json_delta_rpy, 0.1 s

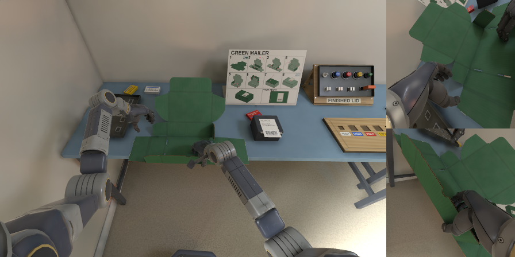R 526 3 815, 3 1 -100, 86 51 4, 59, tips 15 15 124, 21 89 125, 3 88 124, -13 81 122, -28 83 109. L 639 263 898, 0 -1 -100, -79 62 0, 57, tips 15 -11 124, 21 -83 125, 4 -84 125, -12 -84 121, -27 -86 109. Base. Camera 110 6 1503, 65 4 -76, 6 -100 0

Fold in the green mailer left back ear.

{"right": {"grip": 0.60}, "left": {"position": {"x": 11.9, "y": 4.9, "z": -8.2}, "rotation": {"roll": 0.2, "pitch": 0.1, "yaw": 3.2}}}
